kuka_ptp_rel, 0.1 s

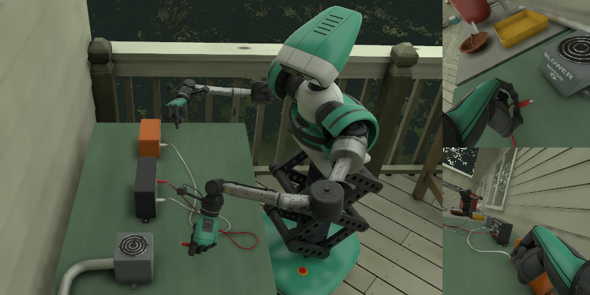R joints 9 43 19 93 119 -66 -52, 513 -329 816, 24 70 -67, 69 37 62, 0, tips 21 44 80, 17 46 124, 6 44 75, -10 40 66, -22 38 60. L joints 95 50 -90 92 52 -83 125, 639 274 775, 22 -24 -95, -32 -93 17, 0, tips 18 -37 106, 22 -52 108, 6 -45 63, -10 -43 56, -22 -42 51. Torso joints 149. Base. Camera 946 1201 1933, -30 -73 -61, -94 35 5

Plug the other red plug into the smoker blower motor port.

R: PTP_REL {A1 -0.03, A2 -0.05, A3 -0.03, A4 -0.08, A5 -0.01, A6 -0.02, A7 -0.10}
L: PTP_REL {A1 0.21, A2 -2.86, A3 -0.60, A4 -5.53, A5 0.79, A6 0.69, A7 -0.35}
L: GRIP(0.6)
L: SET_thumb({thumb_x 0.4, thumb_y -1.5, thumb_z -1.0})
L: SET_index({index_x 0.4, index_y 1.0, index_z -1.0})
